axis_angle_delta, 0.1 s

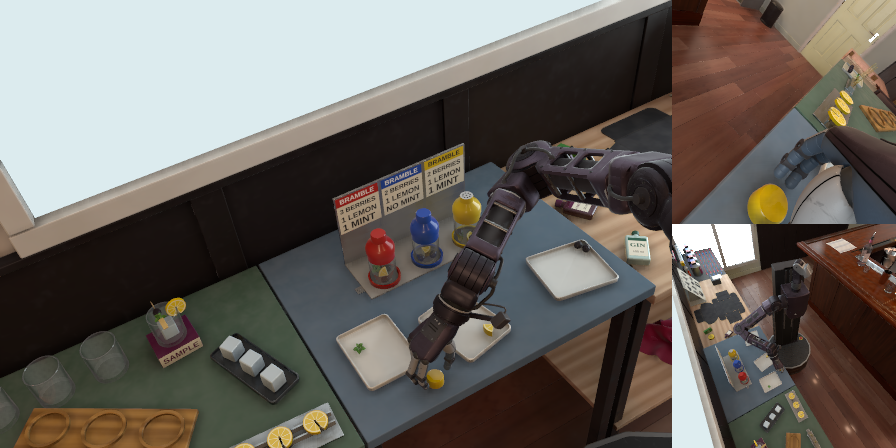R 408 -238 25, 0 0 -100, 96 29 0, 41, tips 12 13 104, 20 66 105, 5 66 106, -8 34 56, -18 33 50. Base. Camera 627 408 966, -11 -76 -64, -95 27 -14

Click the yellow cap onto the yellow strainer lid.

position: -0.1 0.0 -0.8; rotation: 0.62 -0.65 -0.45 0.1; gripper: 4.1; thumb: 0.0 0.0 0.0; index: 0.0 0.0 0.0; middle: 0.0 0.0 0.0; ring: 0.0 0.0 0.0; little: 0.0 0.0 0.0
